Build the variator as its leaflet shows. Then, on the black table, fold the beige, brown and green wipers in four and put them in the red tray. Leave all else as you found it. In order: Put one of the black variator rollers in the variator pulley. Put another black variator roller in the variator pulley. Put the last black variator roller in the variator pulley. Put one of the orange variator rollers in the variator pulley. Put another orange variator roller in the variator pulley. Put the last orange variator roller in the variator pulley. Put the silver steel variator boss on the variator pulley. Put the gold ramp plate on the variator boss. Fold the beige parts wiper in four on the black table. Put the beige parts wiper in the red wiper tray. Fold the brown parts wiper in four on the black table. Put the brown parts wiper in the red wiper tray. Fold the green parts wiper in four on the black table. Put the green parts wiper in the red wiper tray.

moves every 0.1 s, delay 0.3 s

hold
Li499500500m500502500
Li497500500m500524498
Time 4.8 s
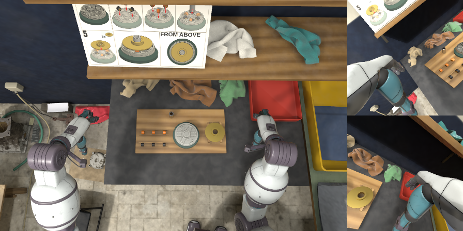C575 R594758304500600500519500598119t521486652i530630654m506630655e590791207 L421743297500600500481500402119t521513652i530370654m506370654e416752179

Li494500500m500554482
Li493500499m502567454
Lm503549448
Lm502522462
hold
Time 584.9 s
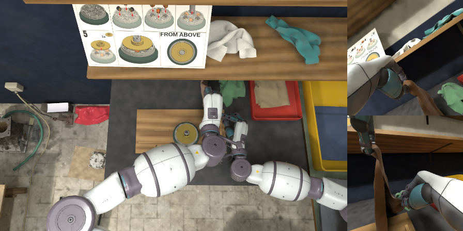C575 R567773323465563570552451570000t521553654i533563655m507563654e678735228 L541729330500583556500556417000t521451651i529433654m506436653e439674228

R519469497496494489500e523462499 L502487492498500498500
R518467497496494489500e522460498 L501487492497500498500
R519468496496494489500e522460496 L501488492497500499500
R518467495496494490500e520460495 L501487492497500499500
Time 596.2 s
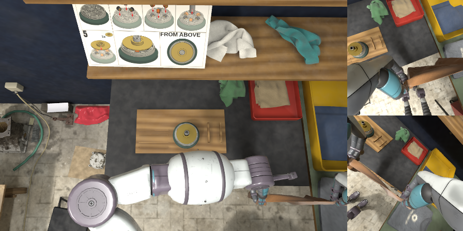C575 R645719236510584447500553585000t519555653i533564655m505565655e736659179 L583734236526562426500423436000t522451651i531433654m506436653e455666241

hold
hold
hold
R500507500 L500508500
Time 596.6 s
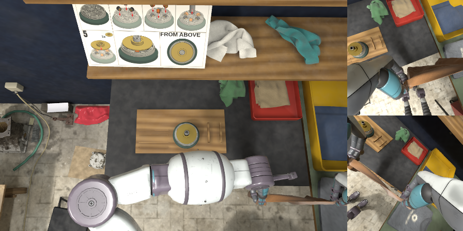C575 R645719236510584447500553585000t519555653i533564655m505565655e736659179 L583734236526562426500423436000t522451651i531433654m506436653e455666241

R500516500 L500517500
R500527500 L499528500501500500500e500509503
R500533500e501508502 L499534501e501511503
R501535500e502512502 L500536500502499500500
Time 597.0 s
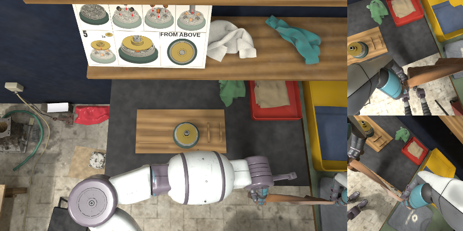C575 R645721236511584448500553585000t519555653i533564655m505565655e737660180 L583737236526562426500423436000t522451651i531433654m506436653e455667241

R501534500 L500534499
R500531499 L500530499502500500500
R500529500 L499527500502500500500
R500526503501500500500 L499524501503500500500
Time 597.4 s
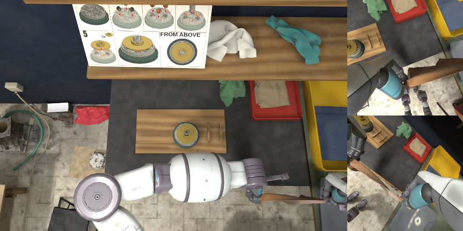C575 R645735236511584447500553585000t519555653i533564656m505565655e737665181 L583750236526564427500425434000t522451651i531433654m506436653e456672243

R500525506502500500500 L499521502504499500500
R500523512503500500500e498507506 L499519504504500500500
R500522518503500500500e496506509 L499517507504500500500e503504502
R500519523503500500500e495506511 L500515510504500500500e501502502
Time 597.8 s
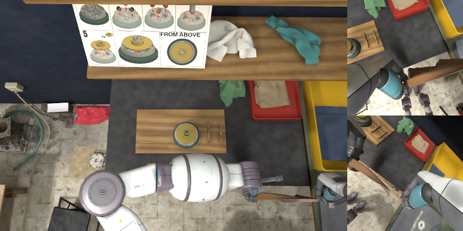C575 R645744237511584447500553585000t519555653i533564655m505565655e737669182 L583759236526565429500426432000t522451651i531433654m506436653e457676244

R500518526503500500500e494507512 L500514512504499500500e502503502
R500518526503500500500e494507512 L500513513504500500500e501505502
R500516527504500500500e494506512 L500510513505500500500e500503501
R500514525 L500508513505500500500e500502501
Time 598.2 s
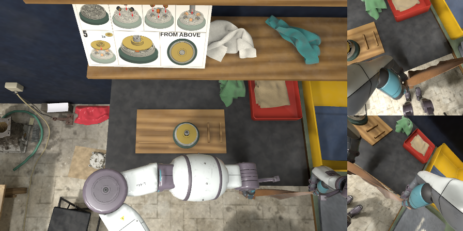C575 R645752244511586450500550587000t519555653i533564655m505565655e736672186 L583766240526569432500430429000t522451651i531433654m506436653e458678245

R500512525503500501500 L500506514506500500500e501499501
R501511526503500501500 L500506517506500500500e501500501
R501510527504500500500 L501505519507499500500e501500501
R501510527504500500500 L501505520507499500500e503499502
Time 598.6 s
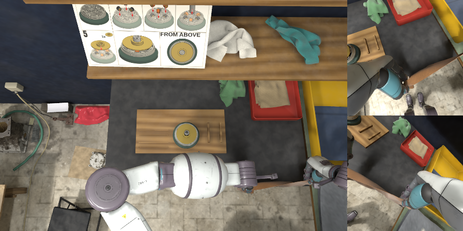C575 R645759255511588453500547588000t519555653i533564655m505565655e733674192 L583770245526573437500434425000t522451651i531433654m506436653e458679246

R500511526504500500500 L501505520506500500500
R501510527 L501504521506500500500
R501508526503500500500 L501503521506500500500
R501510525503500500500e493503510 L500504521506500500500
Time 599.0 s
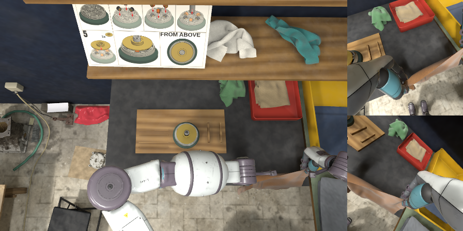C575 R645763265510590457500543590000t519555653i533564655m505565655e730676196 L583772253526578444501441419000t522451651i531433654m506436653e460679247

R501509525504500500500e492501510 L501504521505500500500
R501509525504500500500 L501504522505500500500
R501510524504500500500 L501505522505500500500
R502511523503500500500 L501505522505500499500
